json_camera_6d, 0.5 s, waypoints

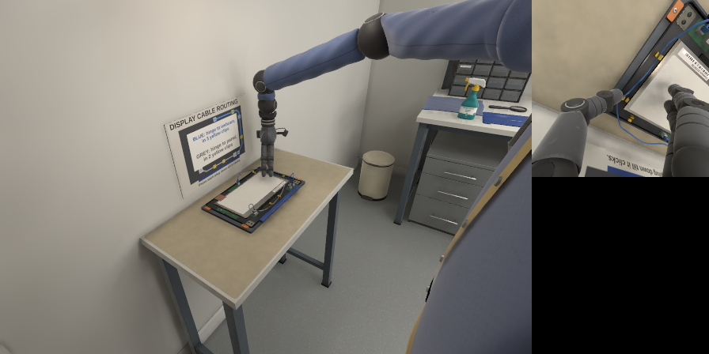R 15 -62 1242, 3 89 46, -10 46 -88, 75, tips 0 -8 175, 15 90 178, -15 90 178. Base. Camera 1468, -5 -85 -52
{"arm": {"position": [0.015, -0.062, 1.242], "rotation": [0.994, 0.017, -0.106, -0.102, 0.460, -0.882], "gripper": 0.075, "thumb": [0.000, -0.008, 0.175], "index": [0.015, 0.090, 0.178], "middle": [-0.015, 0.090, 0.178]}, "base": [0.000, 0.000, 0.000]}

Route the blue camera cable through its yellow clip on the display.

{"arm": {"position": [0.015, -0.048, 1.253], "rotation": [0.994, 0.017, -0.106, -0.102, 0.460, -0.882], "gripper": 0.075, "thumb": [0.000, -0.007, 0.174], "index": [0.015, 0.090, 0.179], "middle": [-0.015, 0.090, 0.179]}, "base": [0.000, 0.000, 0.000]}
